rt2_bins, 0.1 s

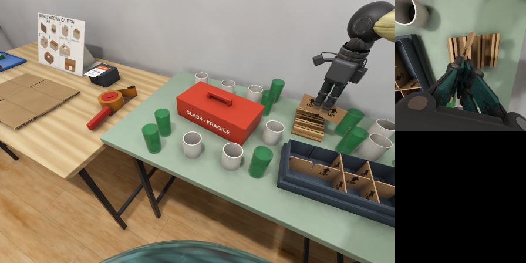R 720 -246 136, 0 0 -100, 83 -55 0, 2. Base. Camera 129 21 498, 69 19 -70, 26 -96 0

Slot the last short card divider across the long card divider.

0 118 130 130 128 128 114 255 128 128 128
